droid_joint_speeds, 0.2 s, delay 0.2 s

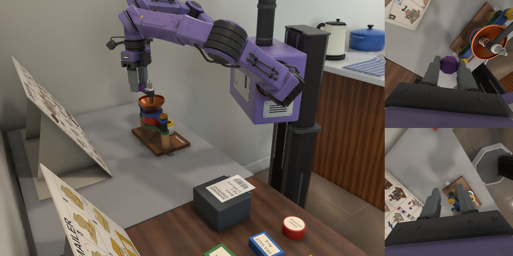R joints 132 42 70 93 -17 -126 5, 491 -207 288, 0 -7 -100, -100 7 0, 37. L joints 130 26 68 85 -19 -111 -131, 511 101 269, 1 -1 -100, -63 -77 0, 36. Torso joints 648. Base. Camera 489 1142 613, -13 -89 -44, -99 16 -2

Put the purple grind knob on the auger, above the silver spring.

[-0.31, 0.43, 0.00, 0.18, -0.55, 0.12, -0.03, 0.61, 0.02, -0.22, 0.12, 0.07, 0.04, 0.06, -0.03, 0.72, 0.003, 0.000, 0.000, 0.00]
